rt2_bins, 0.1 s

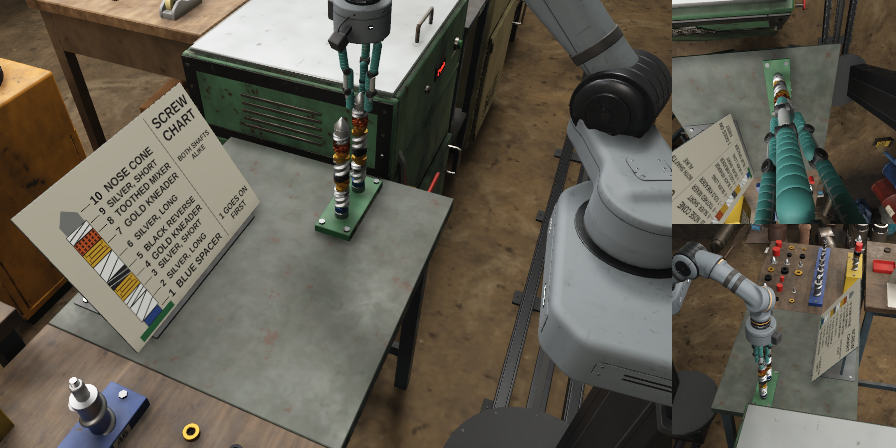R 522 -298 246, -1 1 -100, -84 -54 0, 26. Base. Camera 265 612 841, 23 -67 -70, -95 -32 -1

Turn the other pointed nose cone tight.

0 128 128 128 128 129 86 215 128 128 128
